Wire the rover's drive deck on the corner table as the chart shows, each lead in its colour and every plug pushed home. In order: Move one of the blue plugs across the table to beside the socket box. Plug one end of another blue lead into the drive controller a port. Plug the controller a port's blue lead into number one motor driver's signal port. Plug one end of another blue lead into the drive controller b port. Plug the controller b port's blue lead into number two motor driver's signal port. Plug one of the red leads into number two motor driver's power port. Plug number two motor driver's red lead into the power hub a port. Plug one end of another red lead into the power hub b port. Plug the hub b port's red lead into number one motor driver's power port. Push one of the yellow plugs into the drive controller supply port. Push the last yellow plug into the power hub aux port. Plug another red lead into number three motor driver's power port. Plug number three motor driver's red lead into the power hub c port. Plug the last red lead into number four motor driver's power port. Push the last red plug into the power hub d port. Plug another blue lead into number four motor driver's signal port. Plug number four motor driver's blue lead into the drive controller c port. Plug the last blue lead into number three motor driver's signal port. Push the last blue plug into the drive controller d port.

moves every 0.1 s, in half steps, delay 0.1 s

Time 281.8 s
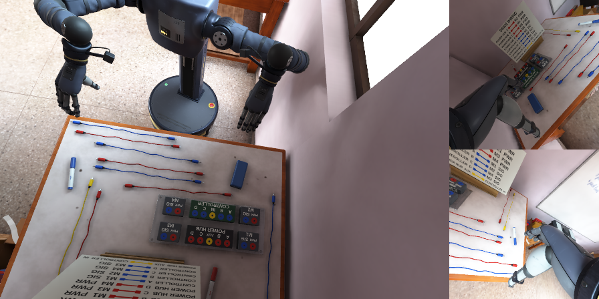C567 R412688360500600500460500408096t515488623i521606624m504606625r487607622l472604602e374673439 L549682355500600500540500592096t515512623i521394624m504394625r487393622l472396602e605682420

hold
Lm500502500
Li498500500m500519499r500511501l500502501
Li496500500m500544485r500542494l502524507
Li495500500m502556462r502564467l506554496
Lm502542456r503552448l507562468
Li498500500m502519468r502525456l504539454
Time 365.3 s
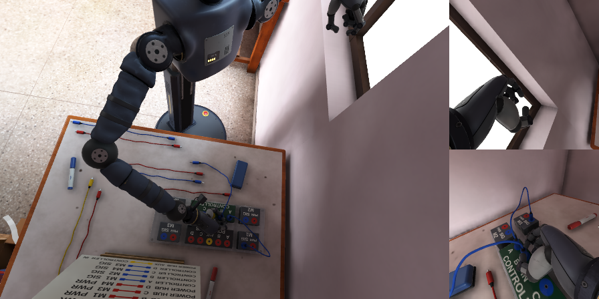C567 R537749272559571539555500417003t518533606i519558607m506546562r490543556l478542550e436677309 L603615386531587461446550568012t517472606i517434608m506457574r490460566l479461560e604598497

hold
R499510502
hold
R499508502
hold
hold
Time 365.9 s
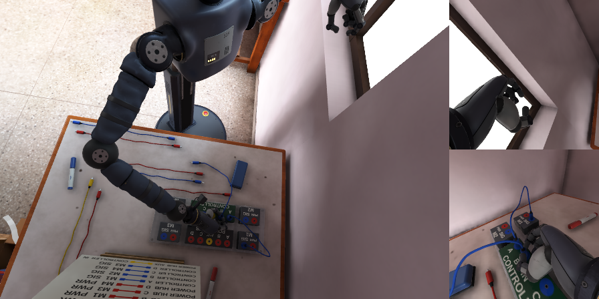C567 R537749272559571539555500417003t518533606i519558607m506546562r490543556l478542550e436677309 L603615386531587461446550568012t517472606i517434608m506457574r490460566l479461560e604598497

R499512502t500509496i501491495
R499516502t500501500i500499500
R499514502t500498500i500501500
R499506502t500497500i500503500
R499492502t500496500i500504500
R494476500t499495501i499507500m500499503r500499502l500499502
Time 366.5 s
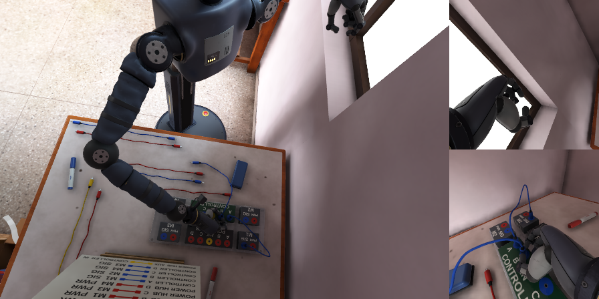C567 R537750272558571539556501417008t519530606i519561607m506546562r490543556l478542550e436677309 L604615386531587461446550568012t517472606i517434608m506457574r490460566l479461560e604598497

R482456489t499497500m500498507r500496504l500499503
R473440485498498501500m500498507r500499505l501498506
R480424497491492511500i499501500m500499507r500499503l501498505e470440496
R489416514485486521500m500500505r500500506l500500502e477428492
R493406525479482529500m500500504l500500502e479420494
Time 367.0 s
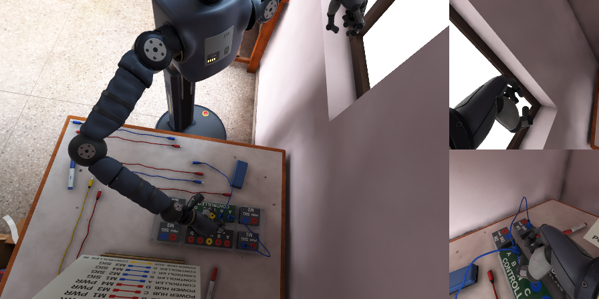C567 R532734272551578538560500420012t518527606i517566607m506543572r490541561l479539556e430664308 L603615386531587461446550568012t517472606i517434608m506457574r490460566l479461560e604598497

R492400531476480532500r500500504
R488402543471482536500r500500502l501499503
R483410555467486537500l500500502
R477444565464494540500l500500502
R478486573464502542500
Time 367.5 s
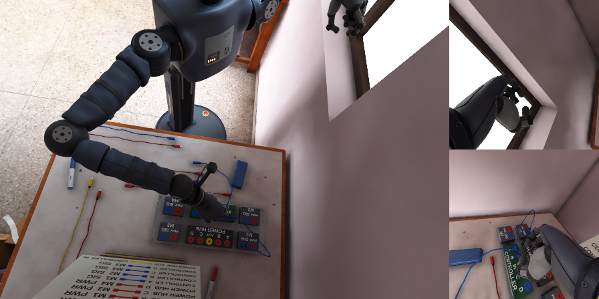C567 R527712283518597518570500428012t518527606i517566607m506543574r490540566l478539559e423650310 L603615386531587461446550568012t517472606i517434608m506457574r490460566l479461560e604598497

R478530575464508542500
R479564573466514539500
R478580575467518539500
R478578581470522540500e604546455
R475568586474526541500e632554460
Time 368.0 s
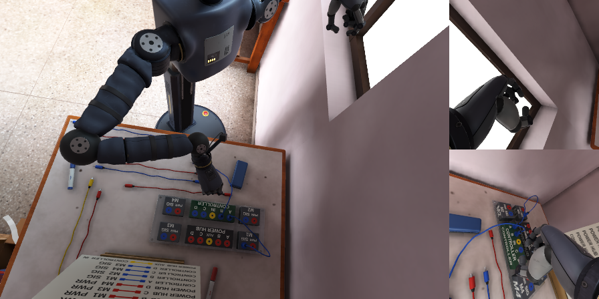C567 R520724300487599489560500420012t518527606i517566607m506543574r490540566l478539560e432655306 L603615386531587461446550568012t517472606i517434608m506457574r490460566l479461560e604598497

R474556589476530540500e645562470
R475550586482534539500e650566487
R480550581488538537500e674528495
R480554566490542536500e685490505
R482556551490544536500e664492521
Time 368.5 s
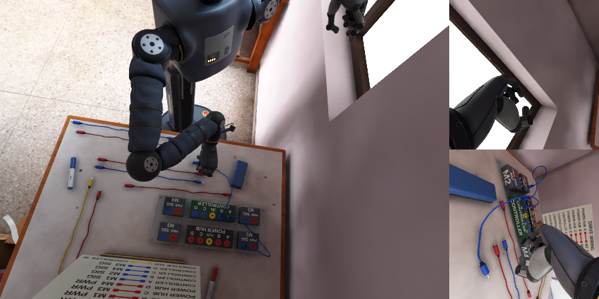C567 R511739322449584484530500404012t518527606i517566607m506543574r490540566l478539560e479666299 L603615386531587461446550568012t517472606i517434608m506457574r490460566l479461560e604598497

R486554544493542533500e617518530
R488550539498538528500e576534532
R490542530500530521500e545534526
R492532523502520514500e526528519
R496518514502510508500e514516511
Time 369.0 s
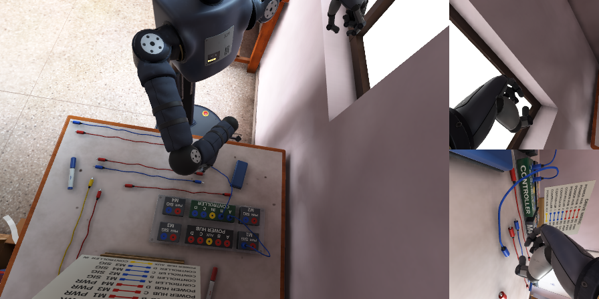C567 R508750330430571499501499400012t518527606i517566607m506543574r490540566l478539560e497671305 L604615386531587461446550568012t517472606i517434608m506457574r490460566l479461560e604598497

R500506506501504504500
R501500502
hold
hold
R499512498500498500500e509498504
R501528498500494500500e521498508
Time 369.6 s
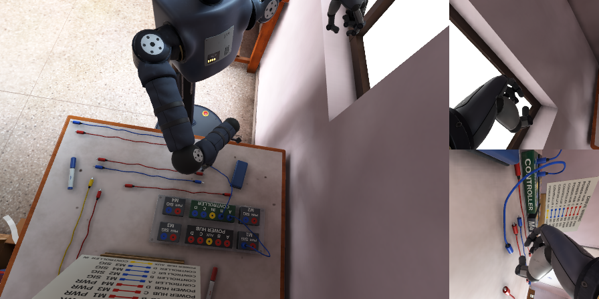C567 R508751332428569501498500400012t518527606i517566607m506543574r490540566l478539560e500673307 L603615386531587461446550568012t517472606i517434608m506457574r490460566l479461560e604598497

R502536499500494500500e524504512
R500536500500496500500e516512512
R500530500
R500524500
R498518501
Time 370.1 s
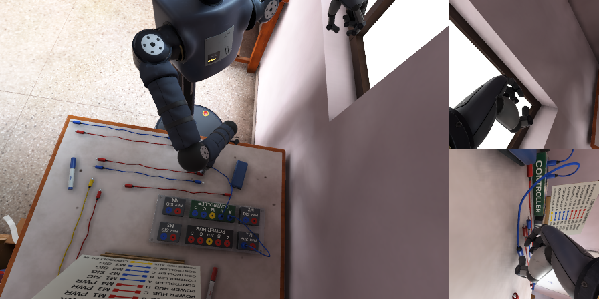C567 R508759331428569499502500400012t518527606i517566607m506543574r490540566l478539560e503675310 L604615386531587461446550568012t517472606i517434608m506457574r490460566l479461560e604598497

R500512500
R500506500
hold
hold
Rt501501501m500500501
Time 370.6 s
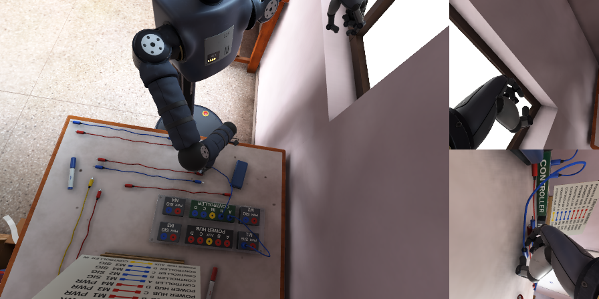C567 R508762332428569499502500400012t517528606i517566607m506543574r490540566l478539560e503676310 L603615386531587461446550568012t517472606i517434608m506457574r490460566l479461560e604598497

Rt501505501i500496501
R500506500
Rt501504500i500495500
Ri501495500
R498506501502498499500i501494500
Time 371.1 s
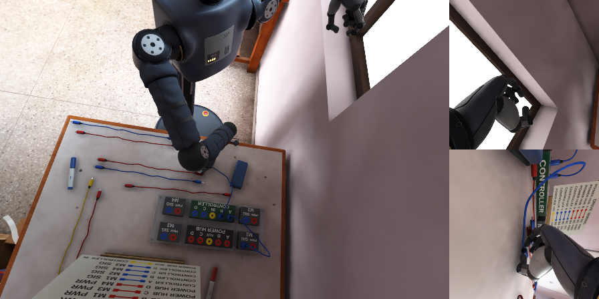C567 R508762331428569498502499400007t517532607i517565608m506543574r490540566l478539560e503676310 L603615386531587461446550568012t517472606i517434608m506457574r490460566l479461560e604598497

Rt501498500
Rt501496500i501494500
hold
Ri501494499
hold
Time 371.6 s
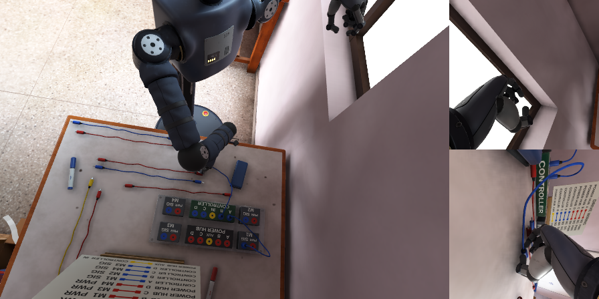C567 R508761331428570498502499400008t518529606i518562608m506543574r490540566l478539560e503676310 L603615386531587461446550568012t517472606i517434608m506457574r490460566l479461560e604598497

Ri501494499
hold
Ri501495500
Ri501495500
hold
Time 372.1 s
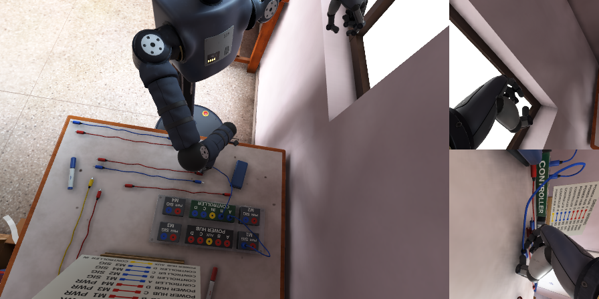C567 R508761331428570498502499400007t517529606i518559608m507543574r490540566l478539560e503676310 L603615386531587461446550568012t517472606i517434608m506457574r490460566l479461560e604598497

Ri501495500
R499504504i500499500
R499500504t500507498i501493497m500500498r500500499l501500499
Rt501515494i502487492m500500497r500500497l501500497
Rt502519491i504484489m500500497
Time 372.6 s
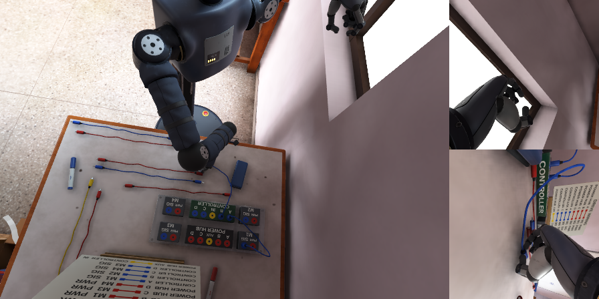C567 R508761331428569498502500400003t518531606i519556608m507543573r490540565l479539559e503676310 L604615386531587461446550568012t517472606i517434608m506457574r490460566l479461560e604598497

Rt501515492i502485490m500500497r500500497
Rt502516491i502484488m500500497r500500497l501500498
Rt502514492i503485489m500500497l501501498
Rt501514491i503484488m500500497r500500497l501501498
Rt502515491i504483488m500500497r500500497l500500498
